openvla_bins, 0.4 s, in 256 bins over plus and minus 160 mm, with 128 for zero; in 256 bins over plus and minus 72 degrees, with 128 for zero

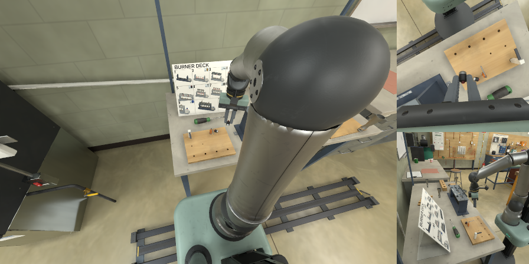R 137 -53 609, -3 72 69, -98 -14 11, 14. Base. Camera 635, 0 -60 -80

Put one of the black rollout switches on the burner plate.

163 109 126 144 162 160 0 128 128 128
